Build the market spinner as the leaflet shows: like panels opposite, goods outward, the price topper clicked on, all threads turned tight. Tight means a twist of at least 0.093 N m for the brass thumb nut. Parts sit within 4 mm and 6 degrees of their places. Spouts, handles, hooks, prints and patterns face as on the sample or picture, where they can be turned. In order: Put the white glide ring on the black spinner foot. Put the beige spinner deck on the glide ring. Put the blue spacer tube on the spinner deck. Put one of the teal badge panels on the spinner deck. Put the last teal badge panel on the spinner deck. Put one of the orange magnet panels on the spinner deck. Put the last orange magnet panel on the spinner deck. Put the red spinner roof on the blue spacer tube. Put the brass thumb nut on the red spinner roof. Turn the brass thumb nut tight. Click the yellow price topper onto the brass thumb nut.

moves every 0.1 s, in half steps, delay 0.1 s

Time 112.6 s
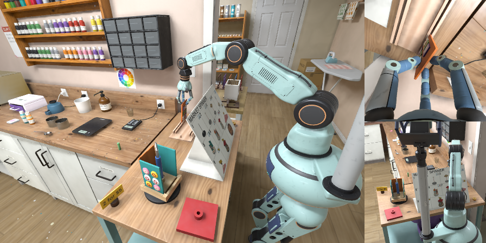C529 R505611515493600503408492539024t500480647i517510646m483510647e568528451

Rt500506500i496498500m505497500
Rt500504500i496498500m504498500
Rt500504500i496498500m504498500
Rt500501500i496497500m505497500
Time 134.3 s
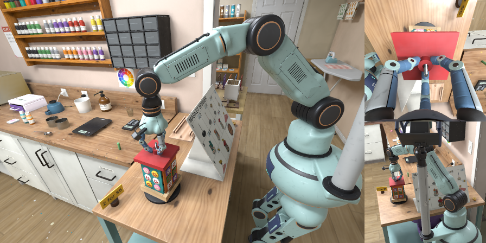C529 R477597376499600503444497583024t500480646i517510646m483510646e560509387

R499500497498526495500
R498500499495520496500
R498498499493506497500
R498500499491488500500
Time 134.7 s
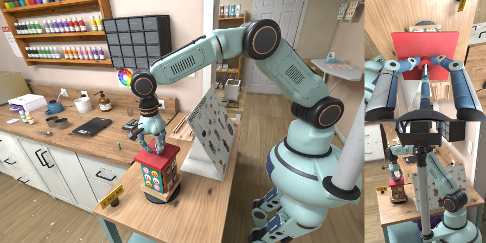C529 R476597376503600502454500589024t500480646i517510646m483510646e558512387

R498500499491474505500
R500500500495480506500
R500500500497494507500
R502500501499512506500
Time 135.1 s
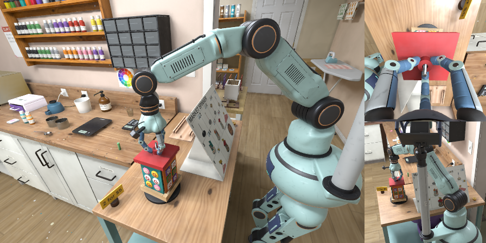C529 R476597376501600497444503583024t500480646i517510646m483510646e558511388

R502498501502524505500t500515492i481486488m519489490
R501498498505510503500
R501498498507490499500
R499500497504490497500
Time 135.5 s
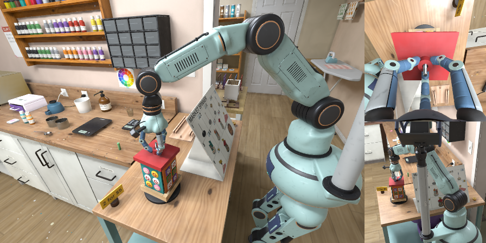C529 R476597376498600498451500587024t500480646i517510646m483510646e560509388

R499500497500502496500
R500504500
R500508500
R501508498
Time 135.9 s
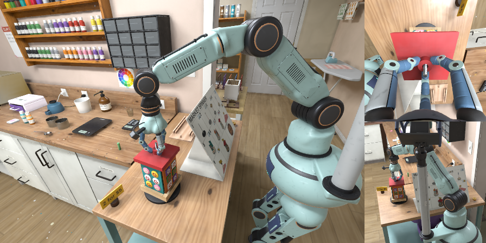C529 R476598376500600500449500586024t500480646i517510646m483510646e559510387

R501508498
hold
hold
R500500500
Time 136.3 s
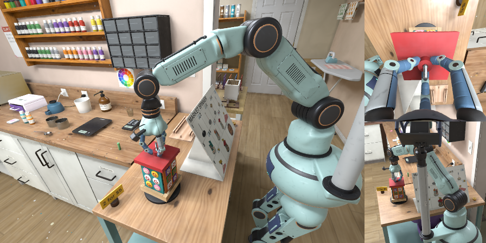C529 R476599376500600500449500586024t500480646i517510646m483510646e559510387

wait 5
Rt500509496i488492494m511493495
Rt500502499i498499499m502499499
Rt500498500i501501500m499501500
Rt500497500i503502500m497502500
Rt500492500i507504500m493504500
Rt500492501i508505500m492505500
Rt500495501i506503500m494503500
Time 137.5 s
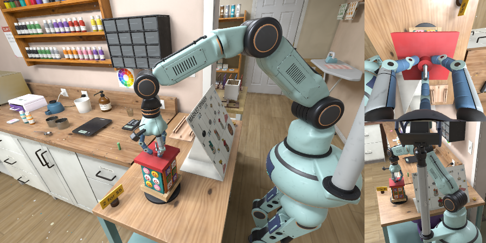C529 R476599376500600500449500586032t500476646i521512647m479512646e559510387

Ri502501500m498501500
hold
hold
R500488500
R500474500
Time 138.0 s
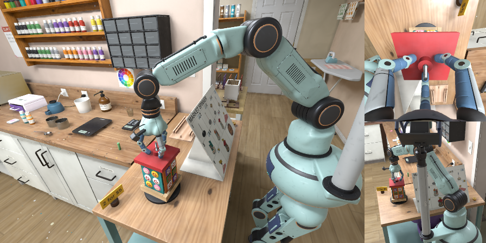C529 R476599376500600500449500586044t500471647i526515647m474515646e559510387

R500456500
R500444500
R505434503499498502500
R513430511500496504500
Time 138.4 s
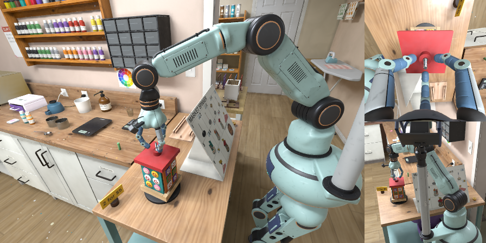C529 R476591376500600500449500586043t500471647i526515647m474515646e561508388

R534426527500490513500
R553430541500484522500
R570442554501480525500
R577458561503478526500
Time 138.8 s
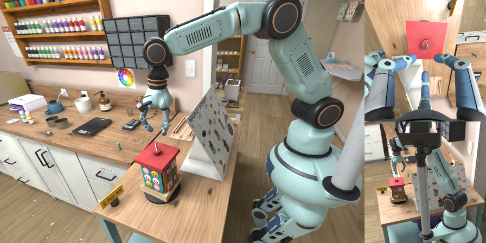C529 R483576381490600499443495582043t500471647i526515647m474515646e574497391

R580474565506476525500
R582484566510476520500
R582494569512476512500
R582500570513476504500t500498500i501501500m499501500
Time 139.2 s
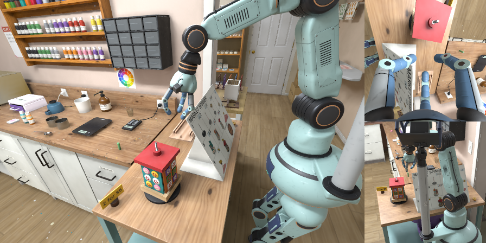C529 R499569395472596500432480571043t500471647i526515647m474515646e601484397

R579506571515476501500
R579512571515476496500t500499500
R577518570514476494500
R576522572515476492500
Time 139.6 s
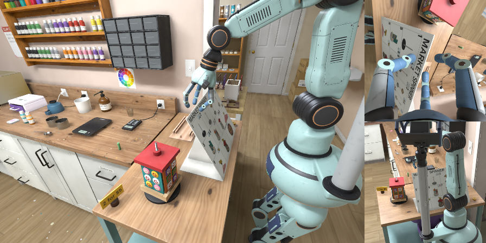C529 R517570410469595504421472555046t500469647i527515647m473516647e617481397

R574526573515476492500
R572530572515476492500
R568534571515476492500
R569536573515476492500
